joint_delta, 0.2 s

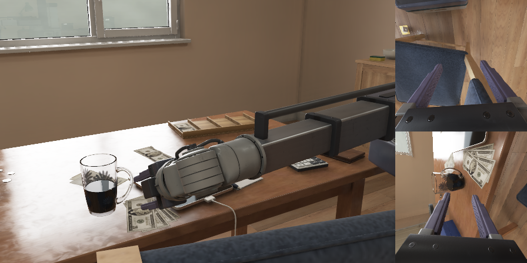R joints -8 170 170 -60 -94 2, 794 -279 871, 4 -87 -49, -3 49 -87, 45. L joints 0 29 29 0 -90 0, 509 170 750, 0 0 -100, 0 100 0, 80. Torso joints 499. Camera 1075 423 1233, -48 -83 -30, -86 50 -1

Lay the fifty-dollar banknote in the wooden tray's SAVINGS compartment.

done
